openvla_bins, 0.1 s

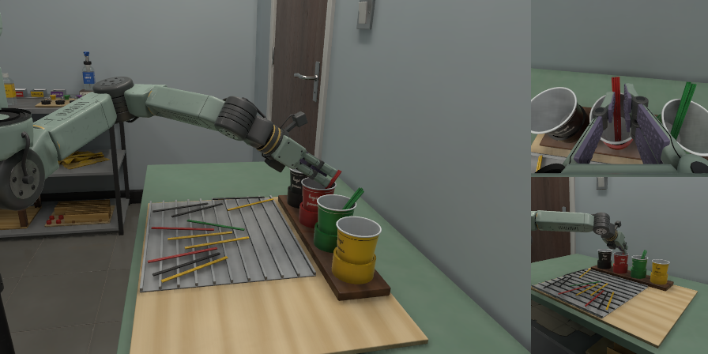R 131 -8 922, 78 44 45, 32 34 -88, 13. Base. Camera 455, 4 -94 -35

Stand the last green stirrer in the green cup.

121 124 125 123 129 139 20 128 128 128
